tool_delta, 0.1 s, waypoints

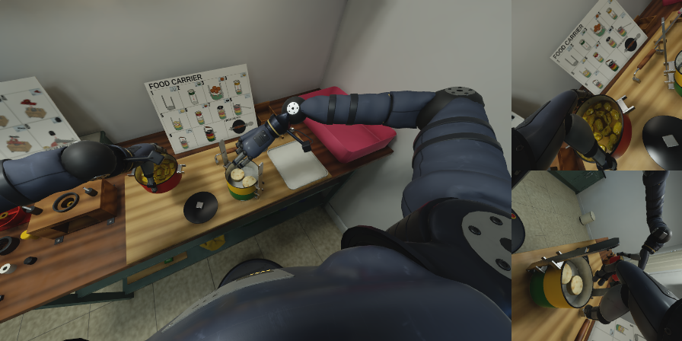R -35 461 361, -43 87 24, -66 -12 -74, 47, tips 15 16 125, 24 78 126, 7 78 125, -10 41 64, -21 39 58. L -302 442 299, -2 100 2, 9 2 -100, 96, tips 15 19 119, 22 -115 119, 4 -114 122, -12 -111 120, -28 -104 103. Head -19 56. Camera 621, 0 83 56, 100 0 0

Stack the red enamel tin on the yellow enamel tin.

R492473491507504517503t500498500i500501500m500502501r500500501l500500500 L548518477500499515500t498468505i498528507m501518503r502507502l500500500
